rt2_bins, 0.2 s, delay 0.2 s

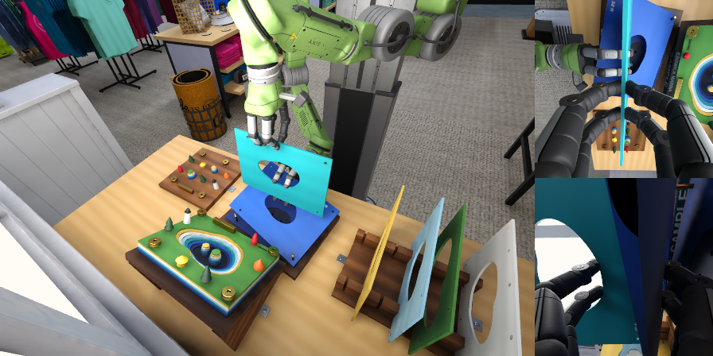R 512 -10 124, 100 0 8, 8 0 -100, 50, tips 18 -33 146, 18 33 146, -18 34 146, -18 -33 146. L 506 -32 281, 0 0 -100, 100 0 0, 0, tips 18 6 145, 18 -7 146, -18 -7 145, -18 6 146. Base. Camera 873 235 622, -55 -44 -71, -54 83 -10

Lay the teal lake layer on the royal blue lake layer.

0 128 128 128 128 128 128 184 128 128 128 128 128 128 128 128 128 128 128 128 128 128 128 128 128 128 255 128 135 130 128 116 134 128 117 133 128 139 132 128 128 128
